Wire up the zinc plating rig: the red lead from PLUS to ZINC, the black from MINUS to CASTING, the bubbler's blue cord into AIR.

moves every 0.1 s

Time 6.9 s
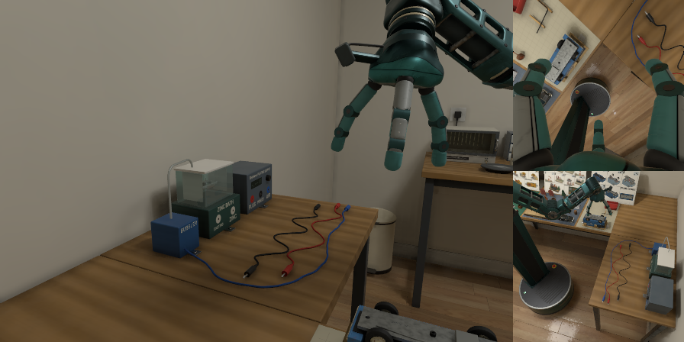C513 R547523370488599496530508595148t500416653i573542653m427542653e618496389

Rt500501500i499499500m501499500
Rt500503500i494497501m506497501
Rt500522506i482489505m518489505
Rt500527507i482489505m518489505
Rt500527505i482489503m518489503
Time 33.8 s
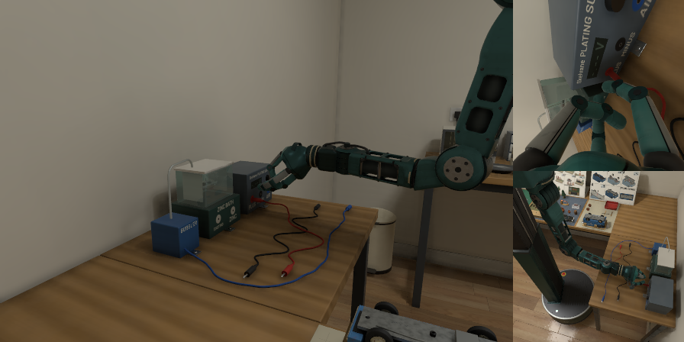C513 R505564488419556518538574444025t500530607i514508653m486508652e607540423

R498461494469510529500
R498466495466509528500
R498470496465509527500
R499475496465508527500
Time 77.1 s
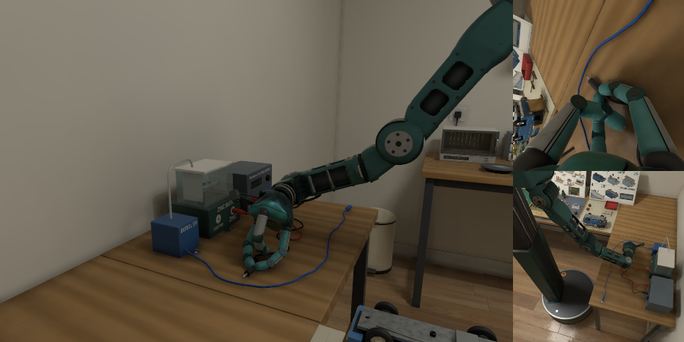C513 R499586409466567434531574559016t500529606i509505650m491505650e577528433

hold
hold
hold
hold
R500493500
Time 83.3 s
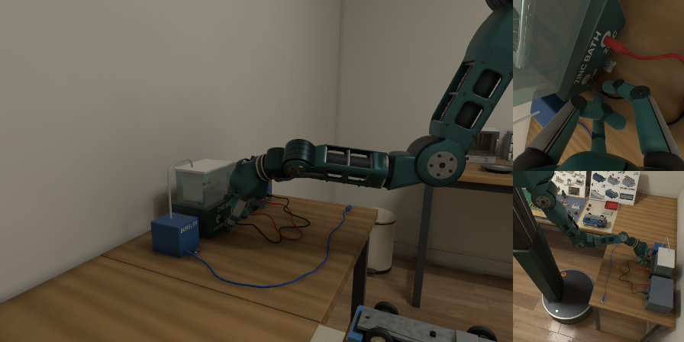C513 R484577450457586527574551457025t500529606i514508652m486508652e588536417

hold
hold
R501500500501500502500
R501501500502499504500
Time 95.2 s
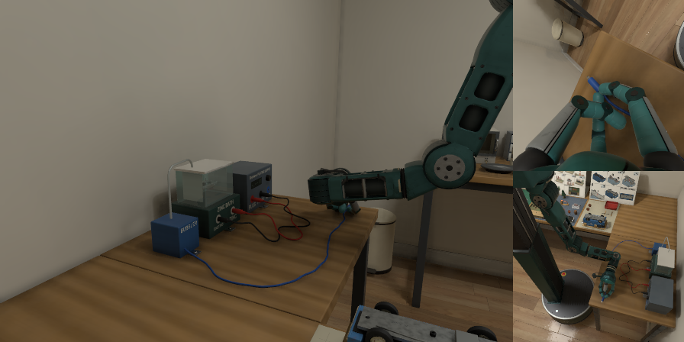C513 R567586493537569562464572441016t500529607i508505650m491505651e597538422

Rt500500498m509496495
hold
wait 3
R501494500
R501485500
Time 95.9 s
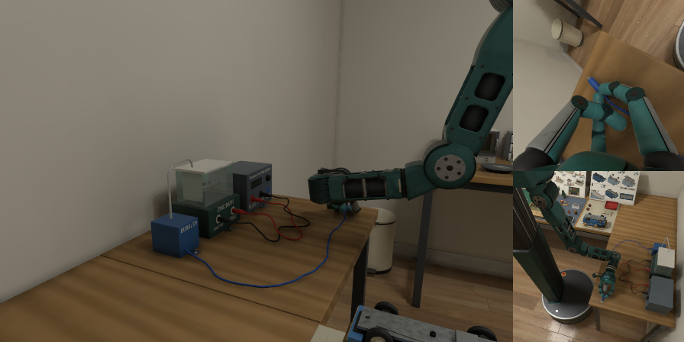C513 R568585493537570561464572440016t500530605i508505650m491505651e598538422

R500480500t500500502
R500481500
R500488500
Rt500500498
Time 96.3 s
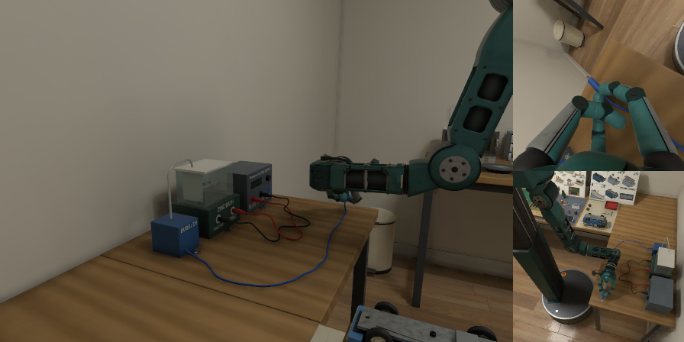C513 R568577493537570561464572440016t500529607i508505650m491505651e599539421

Rt500499497
hold
R499499501501499500500
R494494506503492503500
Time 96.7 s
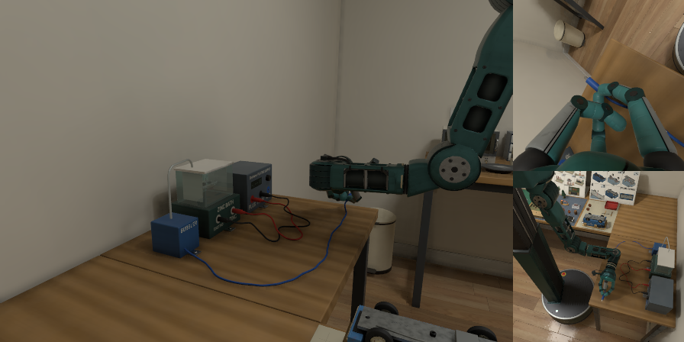C513 R567577493537569562464572441014t500529604i507504650m492505650e600539421

R488490513505484505500
R481489521507475505500
R474490526508468503500
R470491526508465501500
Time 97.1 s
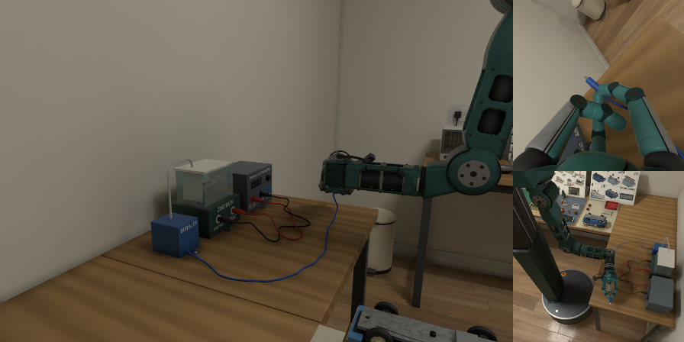C513 R558573502509565576481576437014t500528604i507504650m492505650e609540418

R468493523506465499500
R468495517505466498500
R469497513503467497500
R471501508501468496500
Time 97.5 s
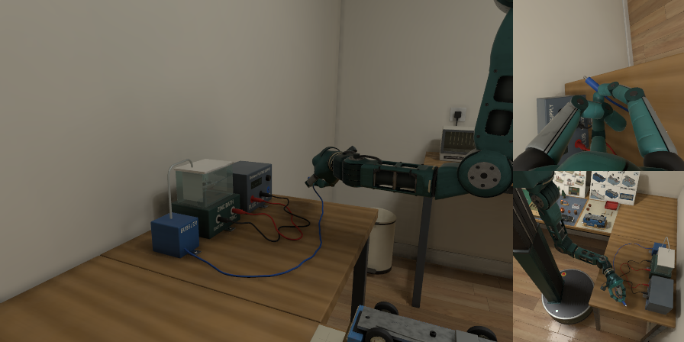C513 R544570510472560575515580442014t500528604i507504650m492504650e614541416

R473503505499468495500
R474505502498468494500
R476506499497468494500
R479509498496471493500
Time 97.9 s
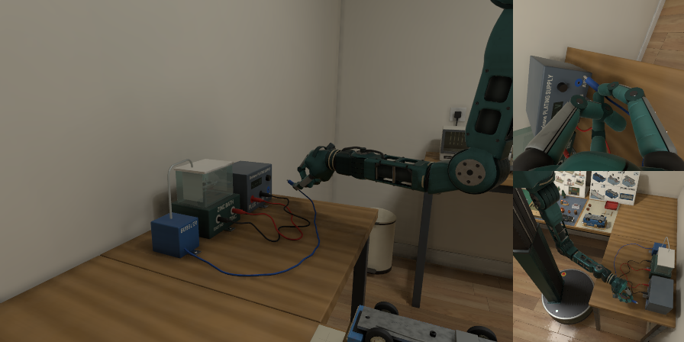C513 R531573511446565553547576455014t500529604i507504650m492504650e611540421

R483510499495476493500
R486507502495483495500
R489505503496490496500
R492503502
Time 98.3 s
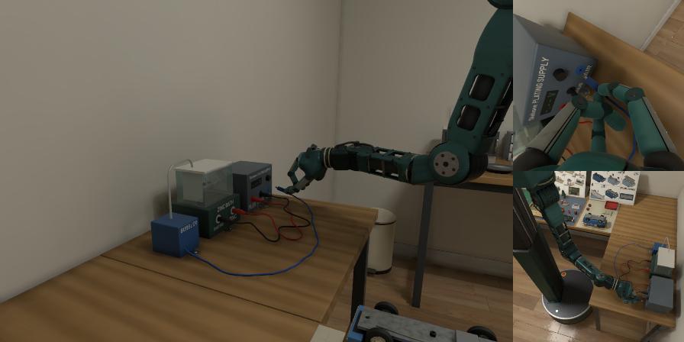C513 R525576511440573533564568465014t500528604i507504650m492504650e606538430

R496501502
R498500501500499500500
hold
hold
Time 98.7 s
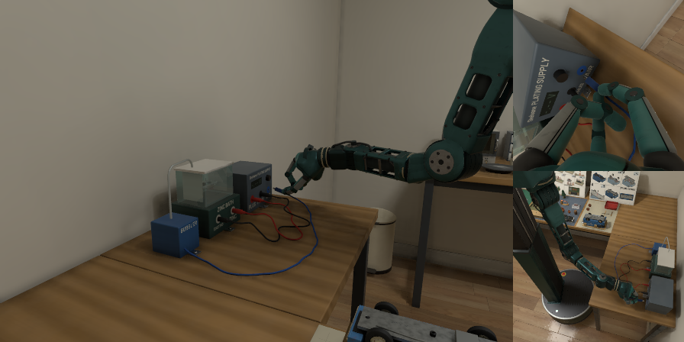C513 R523577511440573532565568466014t500529604i507504650m492504650e605538432

R499499501499500498500
R498499501498500496500
R498499501497500495500
R498499501497499495500
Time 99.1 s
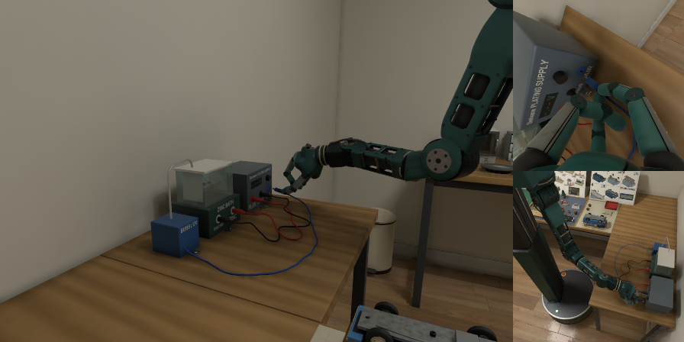C513 R523577511444577530568564464014t500528604i507504650m492504650e604538433

R498499501497499495500
R498499501497500495500
R498499501498500495500
R498499501498500494500
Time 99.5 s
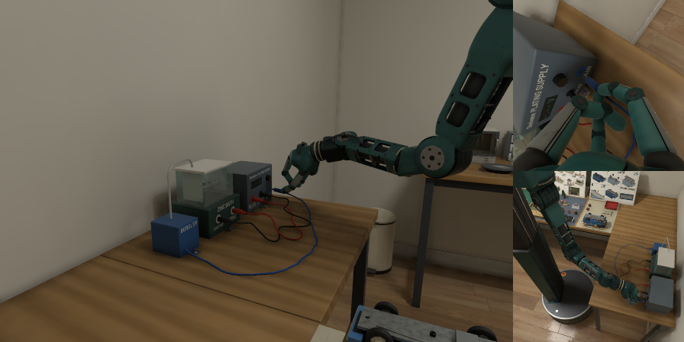C513 R522576512450582526573557462014t500528604i507504650m492504650e602536436

R498499501497499494500
R497499502497499495500
R496500503498500496500
R494500503499500497500
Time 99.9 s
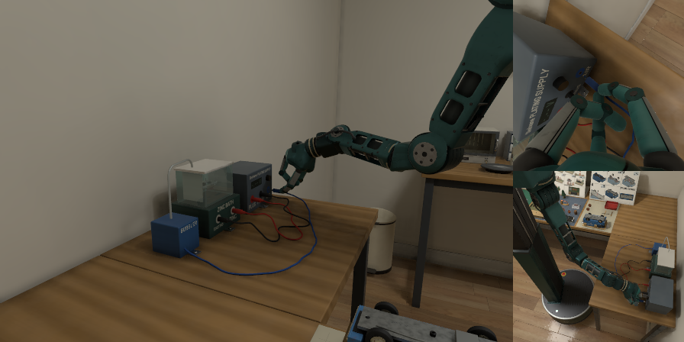C513 R521577512456587523577549460014t500529604i507504650m492504650e599535439

R493499503
R493499503
R493499504
R493499504
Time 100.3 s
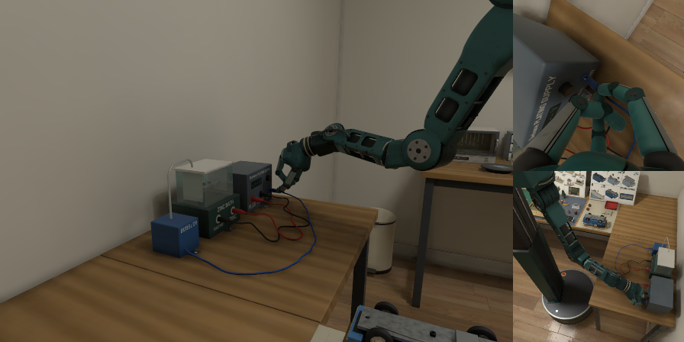C513 R519577513457588522578548460014t500528604i507504650m492504650e597533441

Rt500500499
R495499503
hold
Rt500500501
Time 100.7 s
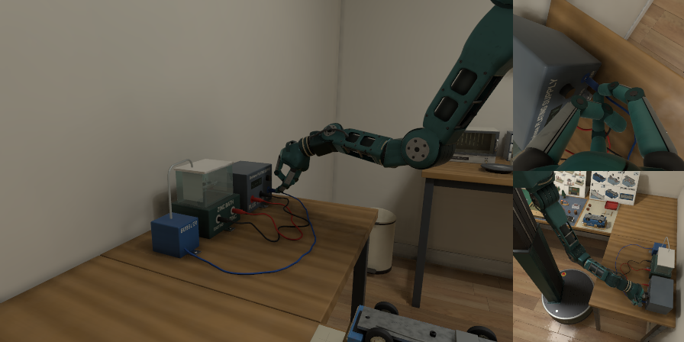C513 R518577514458588522578548460014t500528603i507504650m492505650e596533442

hold
R495499503t500501502
R494499503t500501502
R494498503
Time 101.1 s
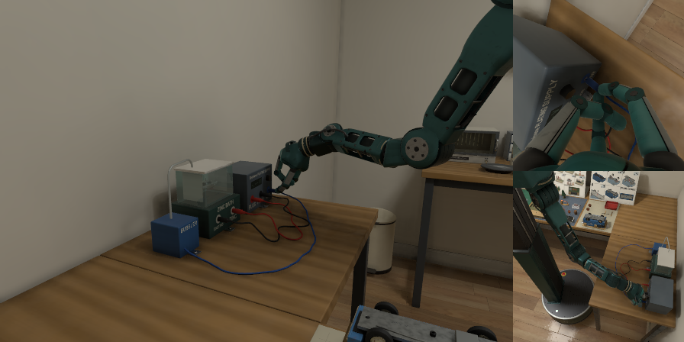C513 R518577514458588522578548460015t500529605i508504650m492505651e596533442

hold
hold
hold
R496498502
R498498501
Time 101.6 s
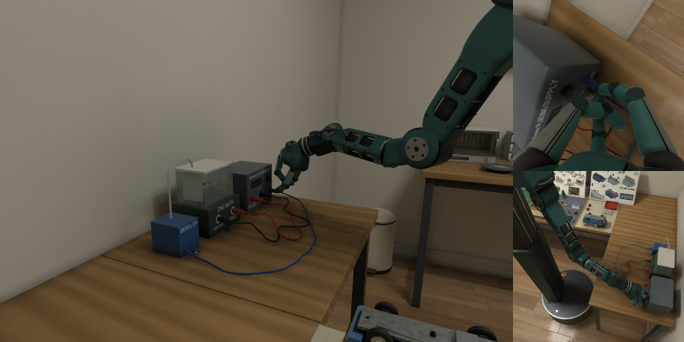C513 R518577514458588522578548460015t500530606i508504650m492505651e596533442

hold
hold
hold
Rt500500501i507504500m493504500
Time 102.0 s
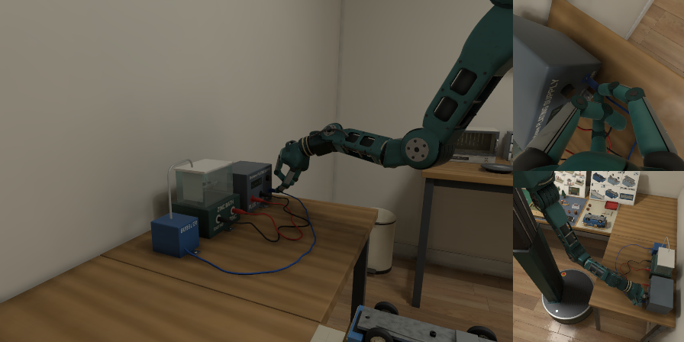C513 R518577514457588522578548460015t500530606i508504650m492505651e596533442

Rm492504499
Ri508504499
Rt500499498i506503501m494503501
Rt500499497i502501502m499501502
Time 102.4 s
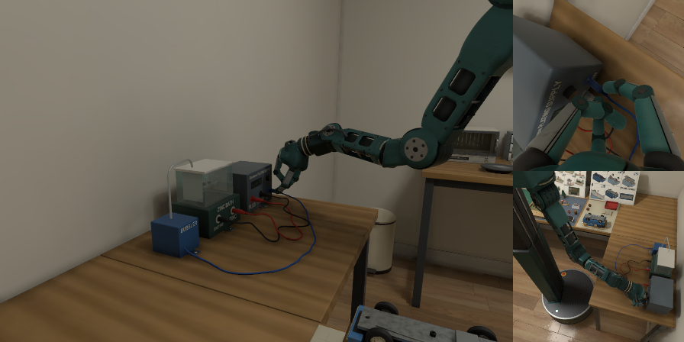C513 R517576514457588522578548460027t500529605i515509650m484509650e596533442

Ri499500503m501499502
hold
Rm502499501
Rt500500501
Rt500501502
hold
Rt500501502
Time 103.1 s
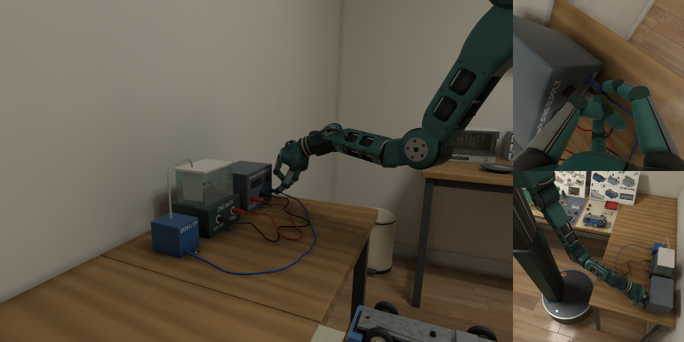C513 R517576514457587522578549460025t500529606i514508652m486508652e596533442

Rt500500501
R500501500501500502500
R501502500501500504500
R502502500502500504500
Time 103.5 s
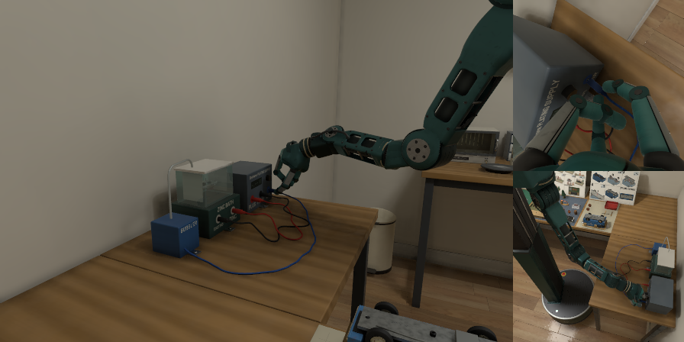C513 R517577514454586524576552461025t500529606i514508652m486508652e597533441

R502501499502500504500
R501501499502501504500
R501501500502501504500
R501502499502500504500
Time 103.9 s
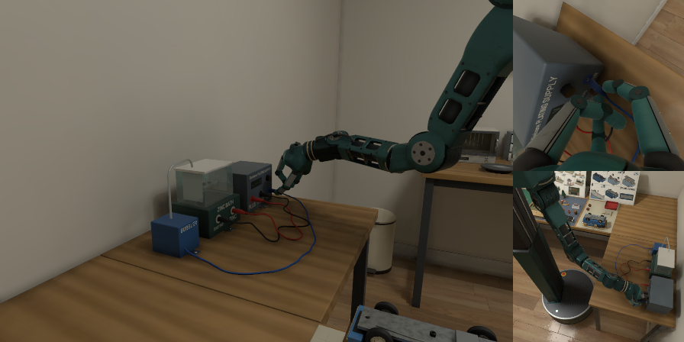C513 R518577514449582527573557462025t500529606i514508652m486508652e599535439

R501502499502500504500
R501502499502500504500
R501501500502500505500
R501501499502500505500
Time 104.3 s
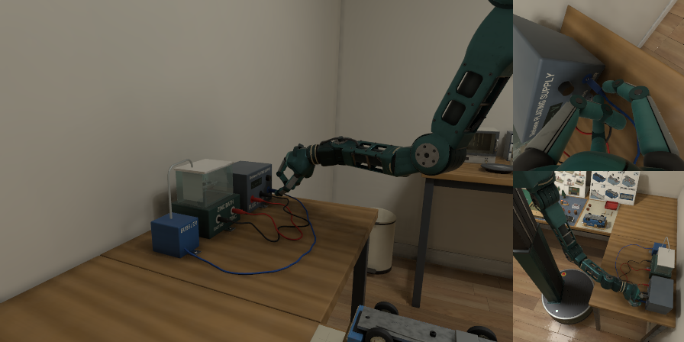C513 R518578514444577529568563464025t500529606i514508652m486508652e600536438

R501502499502500504500
R501502500502500504500
R501501500502500504500
hold
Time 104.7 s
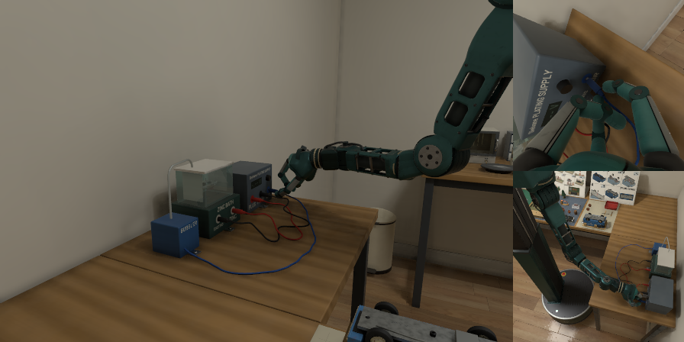C513 R518578514439573531565568466025t500529606i514508652m486508652e602536436

hold
hold
hold
Ri491495499m509495499
Ri484491491m516491491
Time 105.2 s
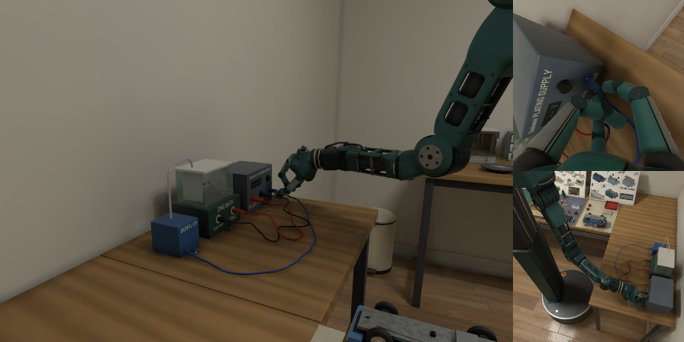C513 R518578514439573531565568466023t500529606i513507652m487507652e602536436

Ri484491490m516491490
Ri485491490m516491490
Ri485491489m515491489
hold
